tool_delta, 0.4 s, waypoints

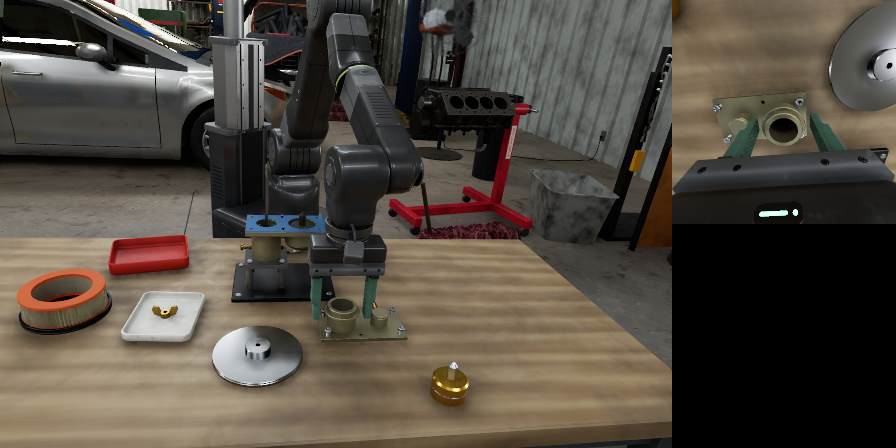R 36 403 616, 0 100 1, -99 0 -14, 70. Base. Camera 439, 3 39 92, 100 -7 0

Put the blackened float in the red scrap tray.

R485506427500500509500 B500500500
